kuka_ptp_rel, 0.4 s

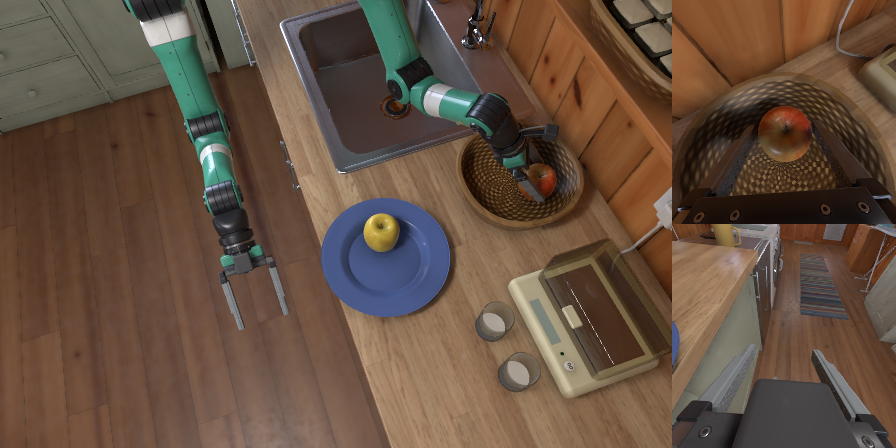R joints 0 13 100 0 -55 0, 535 -200 950, 84 0 -54, 0 -100 0, 80. L joints 17 29 93 155 94 38, 442 443 961, 27 52 -81, 89 -46 0, 80. Torso joints 554. Base. Camera 880 -99 1940, -44 9 -89, 31 95 -6

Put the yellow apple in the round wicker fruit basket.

L: PTP_REL {A1 -7.42, A2 -2.31, A3 15.75, A4 -4.29, A5 9.09, A6 -5.73}
